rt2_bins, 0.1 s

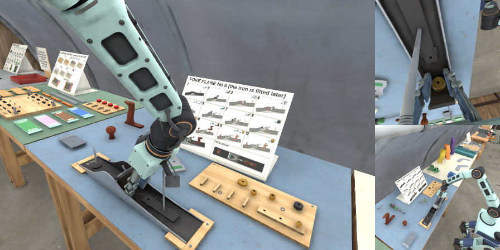R 545 60 35, 0 49 -87, -100 1 0, 33. Base. Camera 261 -305 423, 75 53 -41, 59 -80 4

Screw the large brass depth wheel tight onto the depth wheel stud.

0 130 128 133 128 128 128 194 128 128 128
